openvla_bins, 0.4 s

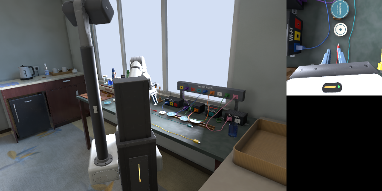R 108 61 1566, 36 93 6, -59 28 -76, 22. Base. Camera 615, -6 -95 -30

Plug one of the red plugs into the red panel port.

121 139 124 130 156 137 50 128 128 128
